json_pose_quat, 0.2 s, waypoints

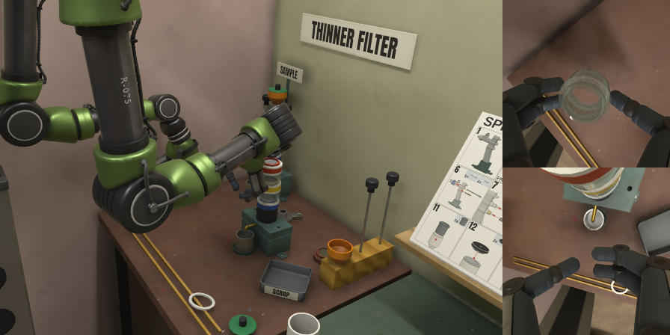R 429 -43 179, 3 20 -98, 27 -94 -18, 13, tips 0 -16 129, 12 15 130, -12 15 130. L 390 236 91, -9 20 -98, 78 -59 -19, 49, tips 0 34 131, 12 -33 132, -12 -32 132. Base. Camera -112 -847 695, 52 74 -42, 83 -56 5
{"right": {"position": [0.429, -0.043, 0.179], "rotation": [0.097, -0.986, -0.137, -0.027], "gripper": 0.013, "thumb": [0.000, -0.016, 0.129], "index": [0.012, 0.015, 0.130], "middle": [-0.012, 0.015, 0.130]}, "left": {"position": [0.390, 0.236, 0.091], "rotation": [0.109, -0.892, -0.439, -0.004], "gripper": 0.049, "thumb": [0.000, 0.034, 0.131], "index": [0.012, -0.033, 0.132], "middle": [-0.012, -0.032, 0.132]}, "base": [0.000, 0.000, 0.000]}

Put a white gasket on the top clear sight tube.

{"right": {"position": [0.413, -0.043, 0.156], "rotation": [0.093, -0.966, -0.240, -0.025]}, "left": {"position": [0.415, 0.191, 0.140], "rotation": [0.109, -0.903, -0.415, -0.007], "gripper": 0.034, "thumb": [0.000, 0.028, 0.129], "index": [0.012, -0.027, 0.131], "middle": [-0.012, -0.028, 0.131]}}
